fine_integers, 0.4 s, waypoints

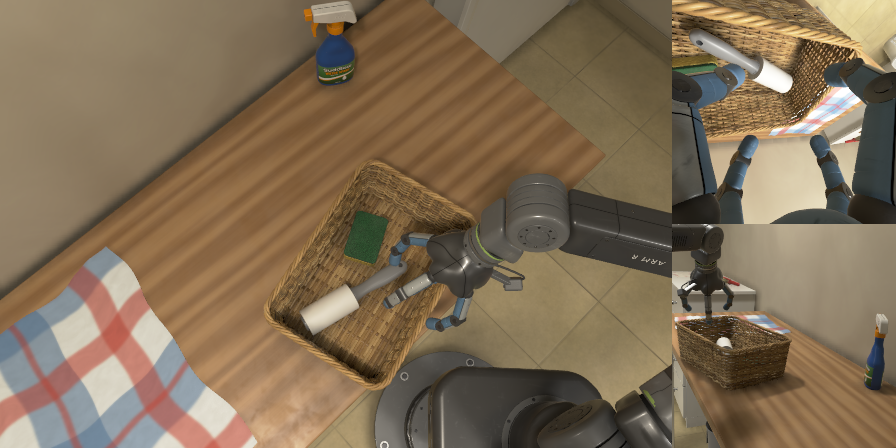R 248 251 209, -23 47 -85, -48 71 52, 93, tips 0 -56 147, 57 0 146, 0 53 147, -52 0 146. Camera 82 369 1048, 30 1 -95, 4 -100 0
24814,25087,20854,8269,-28220,-8212,9311,0,-5620,14653,5681,47,14642,2,5291,14651,-5249,4,14640

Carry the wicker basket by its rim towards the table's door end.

25066,18662,18255,4591,-28301,-7222,9341,0,-5608,14653,5671,36,14650,2,5257,14688,-5283,4,14642
